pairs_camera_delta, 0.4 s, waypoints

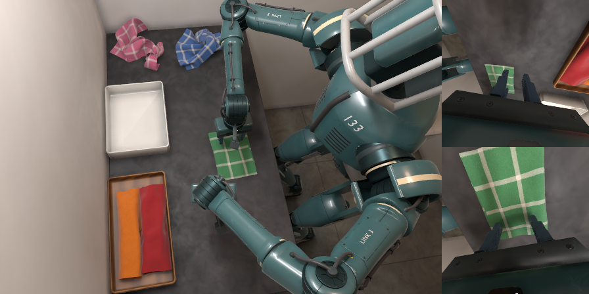R 34 -29 1149, -5 41 91, -97 19 -14, 60. L -11 130 953, 6 15 99, -100 2 6, 30. Camera 1063, 6 -42 -91

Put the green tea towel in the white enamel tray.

R: position x=-2 y=+8 z=+9 rotation rx=+0.1 ry=-0.9 rz=-0.8 | L: position x=+0 y=+0 z=+0
